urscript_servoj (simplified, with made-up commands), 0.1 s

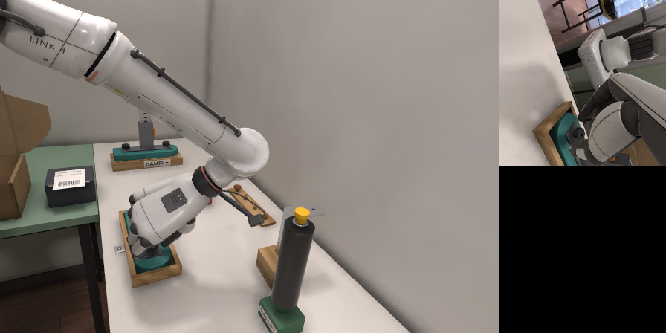R joints 16 32 94 -28 123 108, 481 -39 64, 1 52 -85, -100 1 0, 17, tips 19 31 177, 22 90 179, 9 47 117, -14 60 80, -30 59 73. Torso joints 378. Base. Camera 252 -506 494, 68 62 -40, 70 -71 10
servoj([0.2754, 0.5519, 1.6464, -0.4917, 2.1429, 1.8826])
rq_move(224)
set_thumb([0.019, 0.031, 0.177])
set_index([0.022, 0.090, 0.179])
set_middle([0.009, 0.047, 0.117])
set_ring([-0.014, 0.060, 0.080])
set_little([-0.030, 0.059, 0.073])
set_torso([0.378])
set_base([0.000, 0.000, 0.0000])

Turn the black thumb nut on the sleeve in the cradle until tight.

servoj([0.2422, 0.5918, 1.5839, -0.4869, 2.1705, 1.9010])
rq_move(236)
set_thumb([0.022, 0.038, 0.177])
set_index([0.022, 0.089, 0.179])
set_ring([-0.015, 0.061, 0.079])
set_little([-0.029, 0.059, 0.073])
set_base([0.000, 0.000, -0.0002])
